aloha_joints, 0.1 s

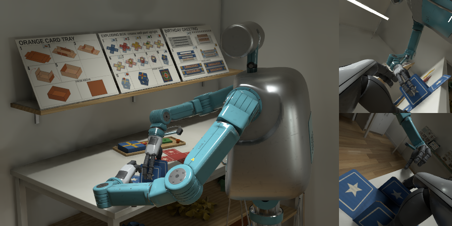R joints 71 26 -80 96 80 -54 -24, 442 11 47, -1 2 -100, 5 100 2, 96, tips 15 -12 123, 21 104 125, 4 104 125. L joints 35 44 -37 70 145 -81 -104, 446 196 73, 0 -80 -60, 1 60 -80, 70, tips 15 -4 124, 21 -89 126, 4 -89 125. Torso joints 281. Base. Camera -190 1772 740, 30 -92 -24, -95 -31 1
[0.614, 0.774, -0.645, 1.228, 2.528, -1.408, -1.808, 0.73, 0.015, -0.004, 0.124, 0.021, -0.089, 0.126, 0.004, -0.089, 0.125, 1.235, 0.452, -1.397, 1.680, 1.396, -0.947, -0.413, 1.00, 0.015, -0.012, 0.123, 0.021, 0.104, 0.125, 0.004, 0.104, 0.125, 0.281, 0.000, 0.000, 0.000]

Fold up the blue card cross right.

[0.614, 0.774, -0.645, 1.228, 2.528, -1.408, -1.809, 0.73, 0.015, -0.004, 0.124, 0.021, -0.089, 0.126, 0.004, -0.090, 0.125, 1.230, 0.443, -1.408, 1.669, 1.376, -0.947, -0.411, 0.99, 0.015, -0.009, 0.124, 0.021, 0.102, 0.125, 0.004, 0.103, 0.125, 0.281, 0.000, 0.000, 0.000]
